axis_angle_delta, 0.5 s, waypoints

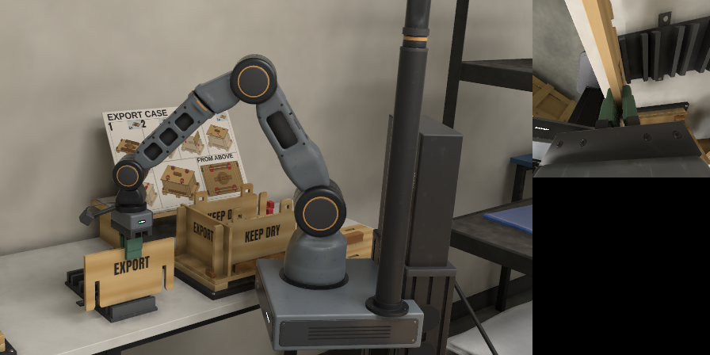R 471 -63 151, -1 0 -100, 52 -86 0, 9. Base. Camera 405 1455 748, -15 -95 -26, -99 14 5

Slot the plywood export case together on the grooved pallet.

position: -12.4 -7.1 14.1; rotation: -0.01 0.00 -1.00 29.6; gripper: 0.0
base: 0.0 0.0 0.0
